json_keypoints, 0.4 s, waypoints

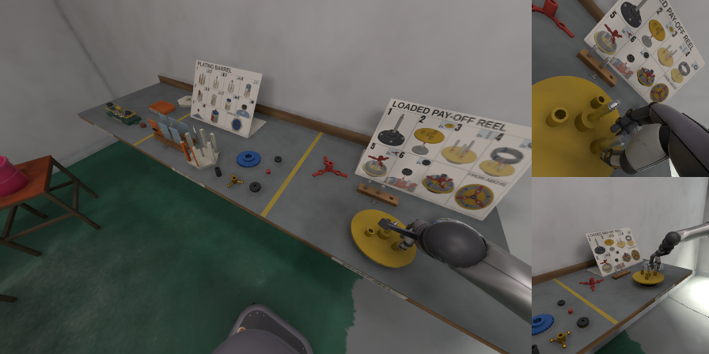R 470 -174 84, 0 0 -100, 96 -27 0, 22, tips 12 22 105, 20 56 105, 6 56 106, -8 34 54. Base. Head 32 48. Camera 118 39 549, 57 35 -74, 52 -85 0
{"arm": {"points": [470.3, -173.9, 203.7, 449.6, -168.3, 83.8, 490.0, -179.6, 83.6], "thumb": [12.3, 21.8, 104.6], "index": [20.1, 56.5, 105.4], "middle": [5.7, 56.2, 105.5], "ring": [-8.3, 34.0, 54.0]}, "base": [0.0, 0.0, 0.000], "head": [0.551, 0.836]}

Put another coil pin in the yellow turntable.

{"arm": {"points": [498.3, -165.4, 255.6, 476.5, -159.5, 135.6, 519.3, -171.5, 135.5], "thumb": [12.3, 20.7, 104.6], "index": [20.0, 57.7, 105.5], "middle": [5.7, 58.1, 105.5], "ring": [-8.3, 33.8, 55.4]}}
